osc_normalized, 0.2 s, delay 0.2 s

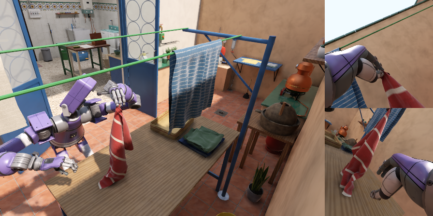R 521 -184 201, 32 46 -83, 47 68 56, 50, tips 15 14 125, 21 80 125, 4 79 125, -12 80 122. L 570 107 507, 82 -26 -52, -49 16 -86, 0, tips 19 -47 122, 23 -57 126, 6 -50 124, -12 -48 121. Base. Camera 1333 -347 995, -60 62 -50, 70 71 4

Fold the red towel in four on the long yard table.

[-0.001, 0.003, -0.001, 0.006, -0.003, 0.007, -0.05, 0.000, 0.000, 0.000, 0.000, 0.000, 0.000, 0.000, 0.000, 0.000, 0.000, 0.000, 0.000, -0.008, 0.000, 0.017, -0.005, -0.009, -0.013, 1.00, 0.000, 0.000, 0.000, 0.000, 0.000, 0.000, 0.000, 0.000, 0.000, 0.000, 0.000, 0.000, 0.000, 0.000, 0.000]
